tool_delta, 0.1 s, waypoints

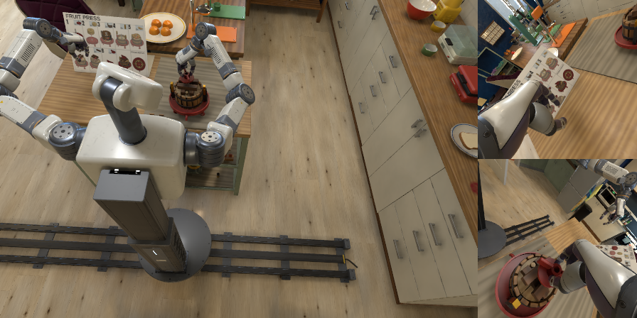R -176 928 1013, 0 100 0, -95 0 -32, 12, tips 15 28 124, 16 66 125, 6 45 62, -10 42 56, -22 42 51. L -653 901 1058, 0 100 0, -51 0 -86, 16, tips 15 -25 124, 15 -69 126, 6 -44 74, -10 -40 66, -21 -39 59. Base. Camera 2023, 7 86 51, 100 -8 0

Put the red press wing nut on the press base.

R499500505500500500488t501514496i502486496m500500500r500500500l500500500 L500500500500500501499t499501500i500500500m501501499r500499500l500500500 B500500500
